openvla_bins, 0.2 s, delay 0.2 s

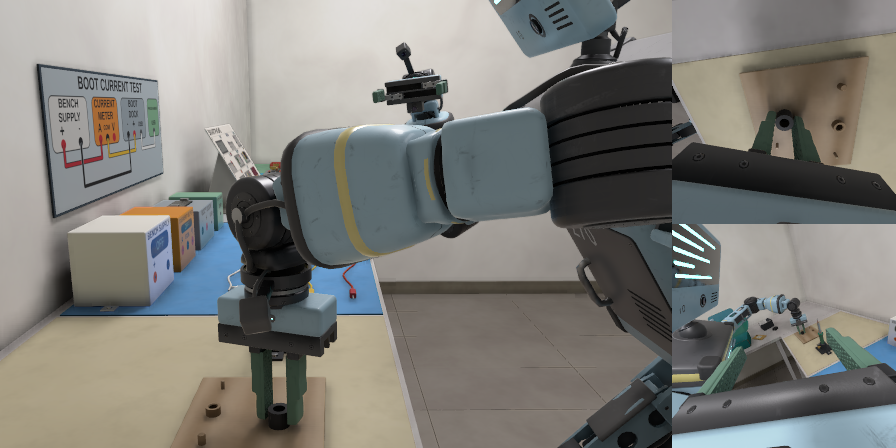R 137 -250 1089, -26 28 -93, -96 6 28, 110. L -58 190 590, 1 98 20, -94 -6 33, 23. Camera 336, 0 -98 -21

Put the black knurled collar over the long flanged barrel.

128 128 128 128 128 128 255 128 123 127 128 128 128 0
